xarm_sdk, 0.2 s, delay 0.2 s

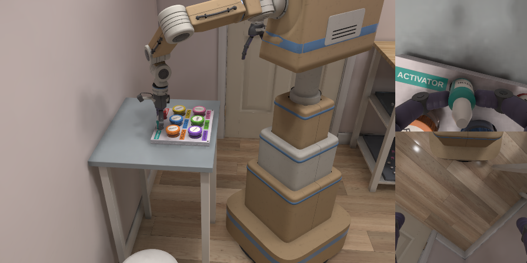R 360 -22 938, -2 0 -100, 0 100 0, 126, tips 0 -74 146, 0 74 147. L 216 584 812, 3 8 -100, 93 -38 0, 21, tips 0 20 129, 0 -18 130. Base. Camera -885 1088 1559, 71 -44 -54, -54 -84 -2
right.set_servo_cartesian([359.7, -22.4, 937.6, 179.9, -1.2, 180.0])
right.set_gripper_position(850)
right.move_thumb(0.0, -74.4, 146.1)
right.move_index(0.0, 73.7, 146.7)
left.set_servo_cartesian([215.8, 583.5, 812.0, 179.9, -4.7, 68.0])
left.set_gripper_position(140)
left.move_thumb(0.0, 19.8, 129.4)
left.move_index(0.0, -17.5, 130.2)
base.move(0.0, 0.0, 0.0)

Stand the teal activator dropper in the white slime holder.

right.set_servo_cartesian([359.6, -22.5, 937.7, 179.9, -1.2, 180.0])
right.move_index(0.0, 73.6, 146.8)
left.set_servo_cartesian([215.4, 583.7, 814.4, 179.9, -4.7, 68.0])
left.set_gripper_position(295)
left.move_thumb(0.0, 33.4, 129.6)
left.move_index(0.0, -32.3, 130.4)
